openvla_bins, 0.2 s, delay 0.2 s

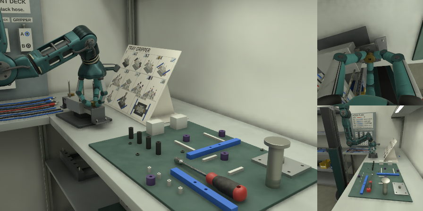R -232 -9 1113, 0 97 26, -8 26 -96, 19, tips 0 -19 149, 15 9 149, -15 8 149. Base. Camera 361, 0 -97 -26

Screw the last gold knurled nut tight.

128 128 128 130 133 129 7 128 128 127 128 128 128 128 128 128 128 128 128
